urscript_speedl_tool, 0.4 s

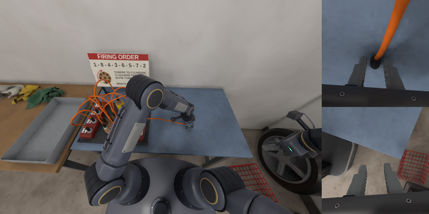R 457 459 142, -8 98 19, 93 0 38, 28. L 190 675 351, 26 97 3, -10 -1 99, 28. Base. Head 3 53. Camera 701, 0 80 60, 100 0 0

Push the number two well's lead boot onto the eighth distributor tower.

speedl(in_tool([0.000, 0.000, 0.000, 0.00, 0.00, 0.00]), a=5) # right
rq_move(189) # right
speedl(in_tool([0.000, 0.000, 0.000, 0.00, 0.00, 0.00]), a=5) # left
rq_move(255) # left
set_base([0.000, 0.000, 0.000])
set_head([0.00, 0.00])
